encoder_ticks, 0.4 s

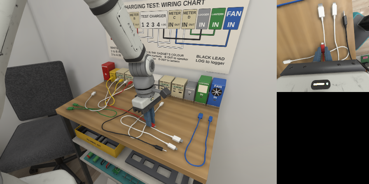R joints 53 27 121 -16 33 103, 300 -377 18, -12 -9 -99, -61 79 0, 12. Torso joints 426. Base. Camera -108 -260 398, 85 -16 -50, -21 -98 -5
2654,2360,3422,1865,2419,3214,12,426,0,0,2048

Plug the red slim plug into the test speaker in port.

2654,2322,3414,1882,2464,3193,0,426,0,0,2048
